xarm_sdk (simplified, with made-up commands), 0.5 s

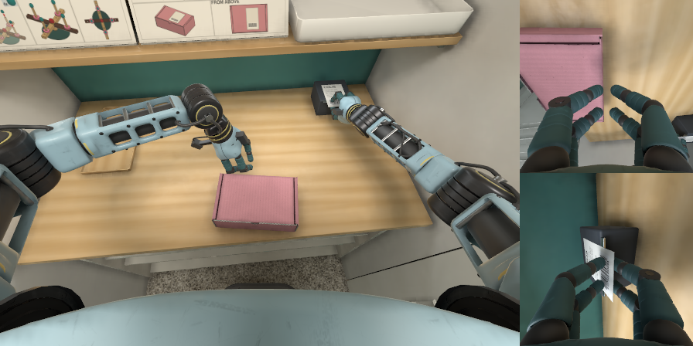R 739 -278 78, 86 8 -50, -50 -4 -87, 3, tips 19 -9 132, 19 10 132, -19 11 131, -19 -11 131. L 462 44 118, 1 -31 -95, 100 -6 3, 9, tips 19 13 130, 19 -12 130, -19 -12 130, -19 13 130. Base. Head 0 60. Camera 122 -1 647, 50 0 -86, 0 -100 0
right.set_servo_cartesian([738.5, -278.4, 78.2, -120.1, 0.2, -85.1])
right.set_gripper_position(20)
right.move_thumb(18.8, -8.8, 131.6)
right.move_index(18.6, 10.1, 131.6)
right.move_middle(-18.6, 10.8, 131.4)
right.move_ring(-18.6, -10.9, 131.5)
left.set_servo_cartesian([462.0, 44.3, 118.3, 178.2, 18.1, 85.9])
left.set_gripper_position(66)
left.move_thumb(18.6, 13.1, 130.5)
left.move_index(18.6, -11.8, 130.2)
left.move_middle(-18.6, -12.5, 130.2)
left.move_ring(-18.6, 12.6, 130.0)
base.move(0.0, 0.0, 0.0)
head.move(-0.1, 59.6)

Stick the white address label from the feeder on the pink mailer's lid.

right.set_servo_cartesian([736.6, -278.6, 82.4, -120.1, 0.2, -85.1])
right.set_gripper_position(0)
right.move_thumb(18.8, 4.9, 125.8)
right.move_index(18.6, -8.6, 123.2)
right.move_middle(-18.6, -7.8, 123.0)
right.move_ring(-18.6, 7.9, 123.1)
left.set_servo_cartesian([462.2, 44.4, 118.2, 178.2, 18.1, 85.9])
left.set_gripper_position(88)
left.move_thumb(18.6, 13.6, 131.4)
left.move_index(18.6, -14.1, 131.1)
left.move_middle(-18.6, -13.8, 131.1)
left.move_ring(-18.6, 13.8, 130.9)
base.move(0.0, 0.1, 0.0)
